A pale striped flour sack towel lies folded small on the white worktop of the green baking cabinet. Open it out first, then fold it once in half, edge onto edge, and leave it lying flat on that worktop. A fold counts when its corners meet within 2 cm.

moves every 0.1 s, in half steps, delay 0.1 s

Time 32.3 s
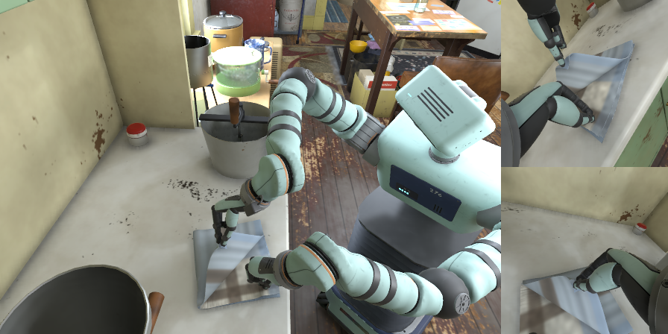C540 R487635349483589458420512559000t513533606i514544606m505538553e531585423 L508652334501600506593502463001t513471605i514452606m505463557e594642321

Li499487499m500501504
Lm500500502
hold
hold
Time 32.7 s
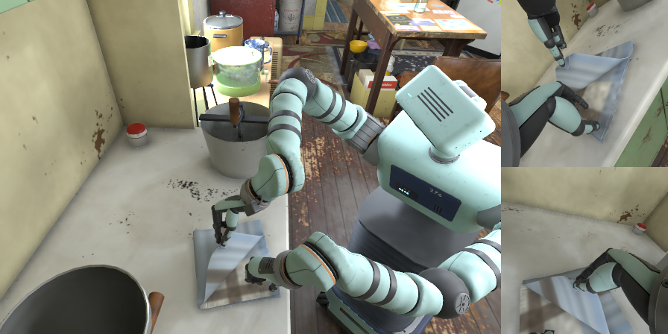C540 R487635349483589458420512559000t513533606i514544606m505538553e531585423 L508652334501600506593502463018t513482605i513439605m505464562e594642321

hold
hold
hold
L501504498
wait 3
Lt500493499i500504500
hold
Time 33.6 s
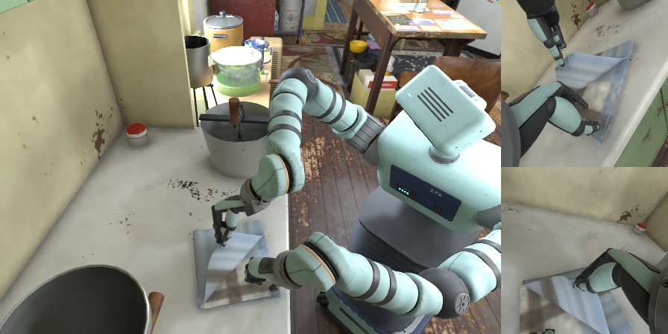C540 R487635349483589458420512559000t513533606i514544606m505538553e531585423 L508652334501600506593502463018t513482605i513439605m505463562e594642321

hold
Lt500496500i500504500
Lt500497500i500504500
hold
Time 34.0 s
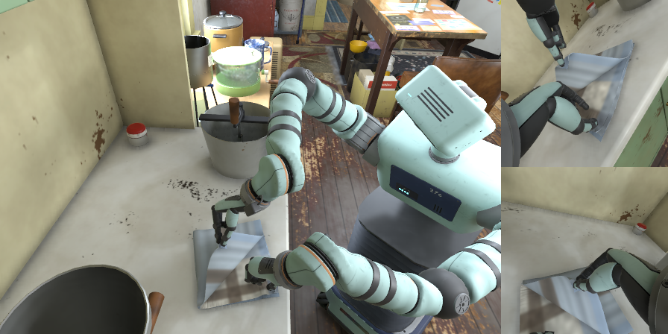C540 R487635349483589458420512559000t513533606i514544606m505538553e531585423 L508652334501600506593502463010t513476604i513443605m505463562e594642321

Lt500497500i500504500
Lt500497500i500504500
Lt500497500i500504500
Lt500496500i500504500
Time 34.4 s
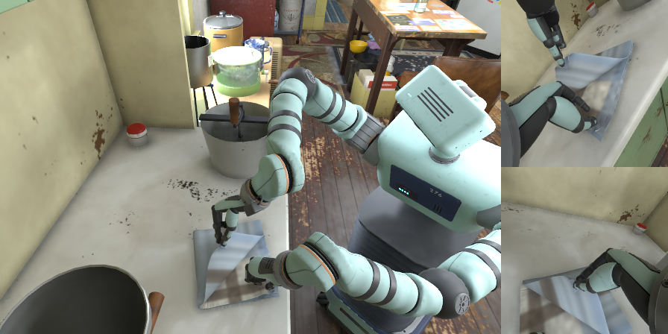C540 R487635349483589458420512559000t513533606i514544606m505538553e531585423 L508652334501600506593502463005t513473604i513448605m505463562e594642321

Li500504500
Lt499496500i500504500
Lt500496500i501505500
Lt500496500i501505500
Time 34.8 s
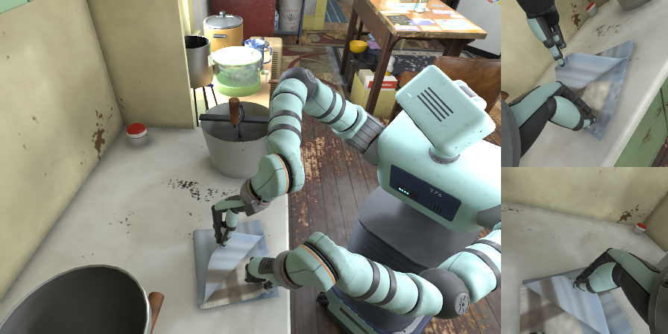C540 R487635349483589458420512559000t513533606i514544606m505538553e531585423 L508652334501600506593502463000t513470604i513452605m505463562e594643321

Lt500496500i501505500
Lt500496500i501505499
Lt500495500i501505499
Lt500495500i501505498
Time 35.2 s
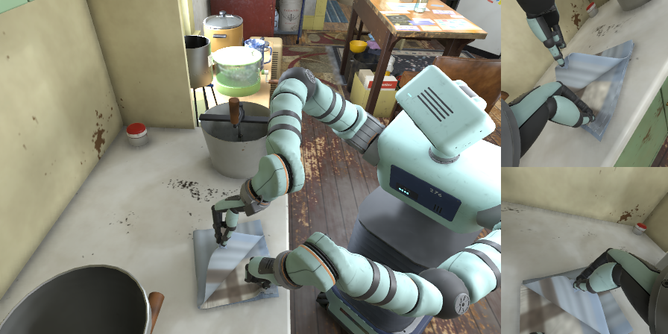C540 R487635349483589458420512559000t513533606i514544606m505538553e531585423 L508652334501600506593502463000t513466605i514457606m505463562e594643321

Lt500493500
Li500503499
Lt501491497i501507498m500500498
Lt501488496i501511496m500500497
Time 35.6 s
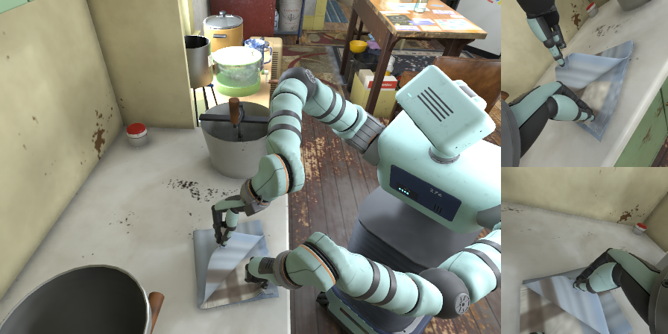C540 R487635349483589458420512559000t513533606i514544606m505538553e531585423 L508652334501600506593502463000t513464606i514455606m505463562e594642321

hold
Li501512495m500500497
Lm500500497
hold
Li502511496m500500497
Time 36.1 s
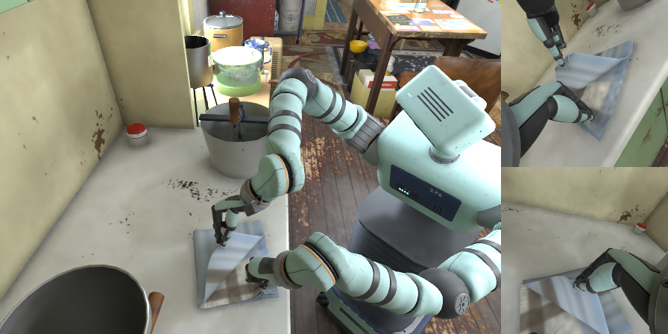C540 R487635349483589458420512559000t513533606i514544606m505538553e531585423 L508652334501600506593502463000t512464605i514457605m505463558e594643321

hold
Lm500500498
L500494496m500500498
L500484496m500500498
L501476498t502489496m500500498
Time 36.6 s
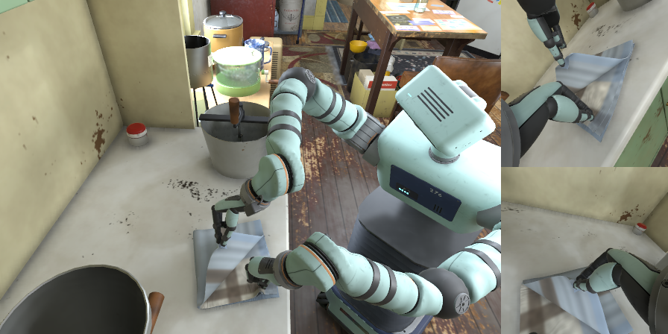C540 R487635349483589458420512559000t513533606i514544606m505538553e531585423 L508651333501600506593502463000t512464605i514457606m505463555e594641321

L503472499m500499498
L501480498
L501492498t502496498i501505498m500499500
L501500498m500501503
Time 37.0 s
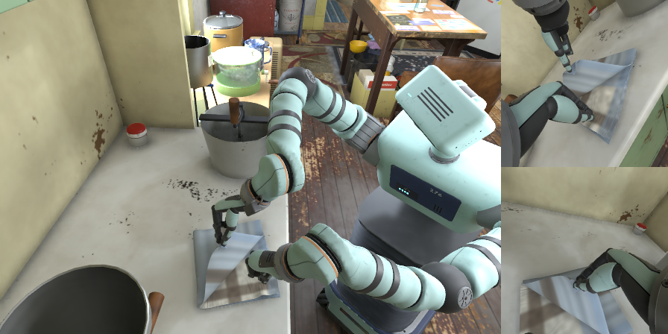C540 R487635349483589458420512559000t513533606i514544606m505538553e531585423 L508646334501600506593502463000t511464605i514457606m505462553e593638322

Lt502494498m500501505
Lt501494498
Li501506498
Lt501497498i501503499
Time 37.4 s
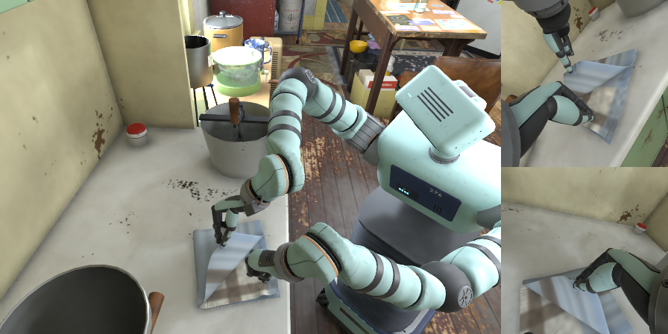C540 R487635349483589458420512559000t513533606i514544606m505538553e531585423 L508646334501600506593502463000t512465605i514456605m505463557e593638322

L501504498500502500500t500507500i499493501m500500502
L499506497t501517500i499482501m500500504
L499508497t501519500i499479500m500500505
L499508497500502500500t500517499i499483499m500500502
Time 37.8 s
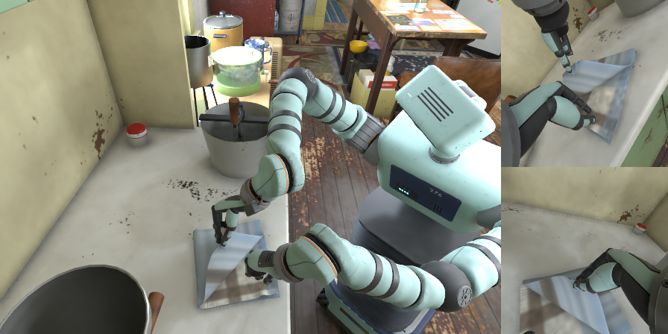C540 R487635349483589458420512559000t513533606i514544606m505538553e531585423 L508647334501600506593502462006t513473605i513447606m505463560e593638322

L499506497t500510499m500500502
L501506498i500497500
L501506498501502498500t500502500
L499506497
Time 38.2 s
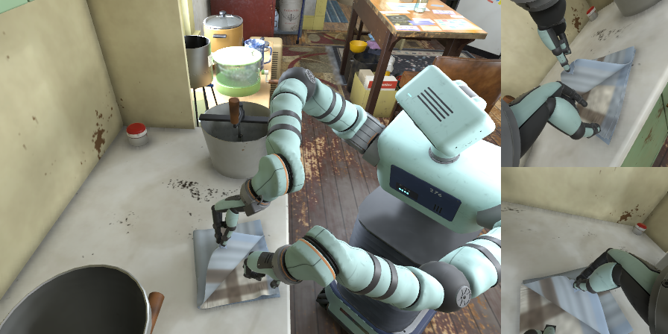C540 R487635349483589458420512559000t513533606i514544606m505538553e531585423 L508648334501600506592501461025t513486604i513434606m505463563e593638322

L499506497i500501500
L501508498498502499500
L501508498
L501508498
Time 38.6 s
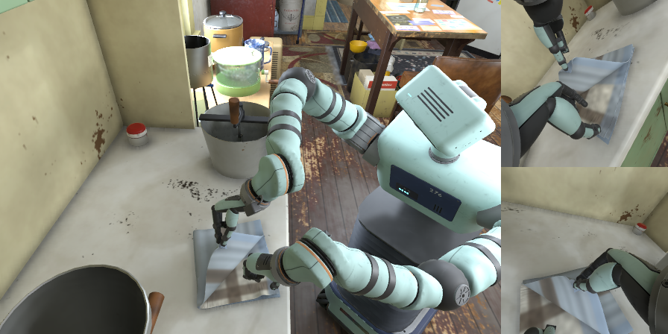C540 R487635349483589458420512559000t513533606i514544606m505538553e531585423 L508649334502600505591500460025t512487604i513435606m505463563e593638323

L501512498
L501514498
L501514498
L501510498
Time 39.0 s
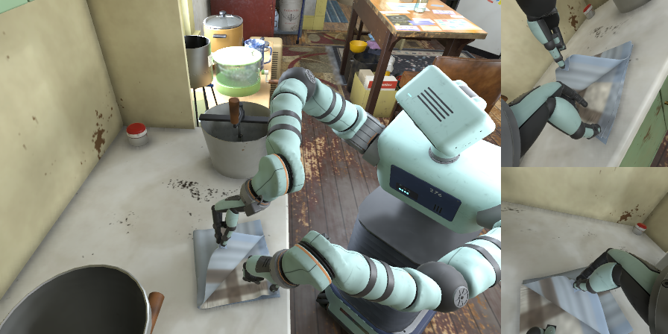C540 R487635349483589458420512559000t513533606i514544606m505538553e531585423 L508652334502600505591500460025t512487604i513435606m505463563e593639323

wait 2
Lt500497501i499503500
Lt500495500i499506499
hold
Lt500495500i500506500
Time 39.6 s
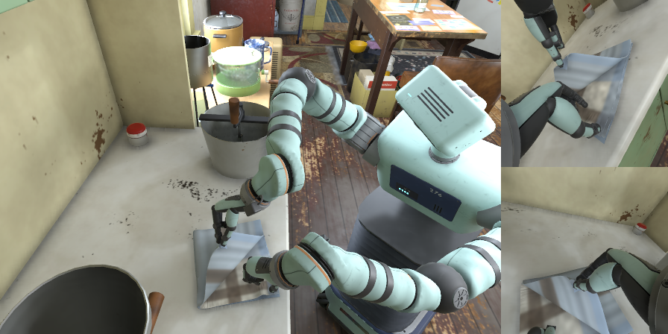C540 R487635349483589458420512559000t513533606i514544606m505538553e531585423 L508652334502600505591500460021t513484605i512439605m505463563e593640323

Lt500496500
Lt500496500i500504500
Lt500496500i500506500
Lt500495500i500506500
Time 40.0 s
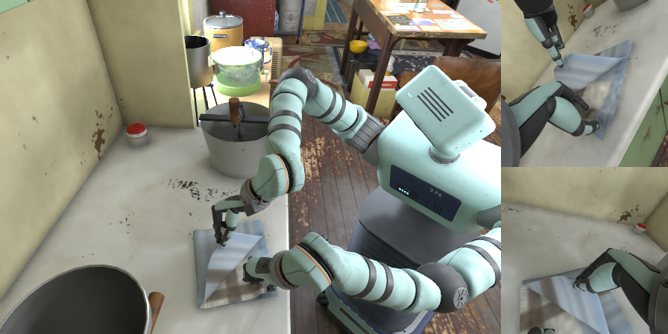C540 R487635349483589458420512559000t513533606i514544606m505538553e531585423 L508652334502600505591500460015t513481605i512443606m505463563e593640323

Li501505500
Lt500495500i501506500
Lt500495500i501506500
Lt500495500i501506500
